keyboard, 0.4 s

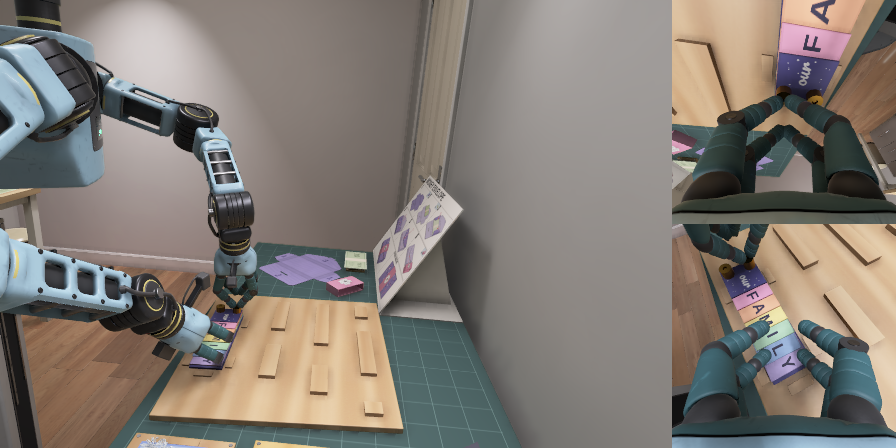R -193 436 655, 30 69 66, 89 5 -46, 29, tips 19 -22 131, 19 23 131, -19 23 131, -19 -23 131. L -183 420 811, -3 95 30, -99 1 -13, 0, tips 20 8 130, 19 -8 132, -19 -5 131, -19 5 131. Base. Camera 481, 2 29 96, 100 -7 0

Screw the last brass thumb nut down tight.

L> r5 z40 thumb 0 42 11 index 0 -53 19 middle 0 -52 20 ring 0 53 20
